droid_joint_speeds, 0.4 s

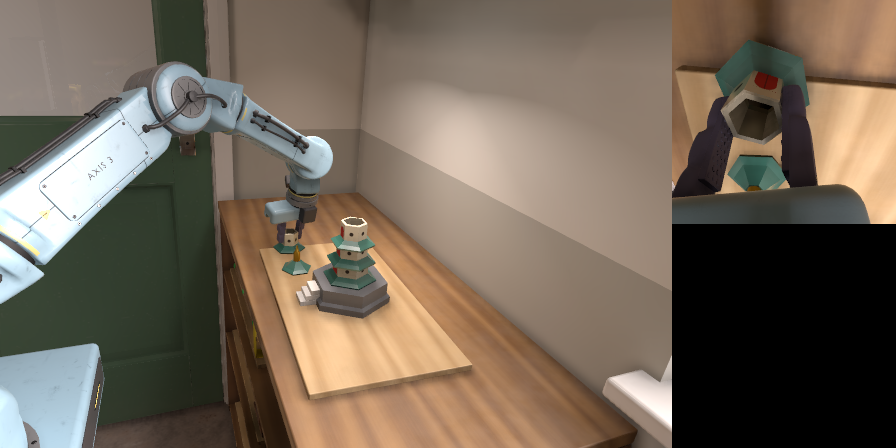R joints -46 57 -17 66 15 67 77, 567 445 45, -5 24 -97, 97 24 1, 33. Torso joints 459. Camera 317 -457 464, 33 86 -39, 94 -34 6

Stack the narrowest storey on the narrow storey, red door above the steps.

[0.00, -0.09, -0.01, -0.06, -0.11, 0.18, -0.04, 1.00, 0.000]
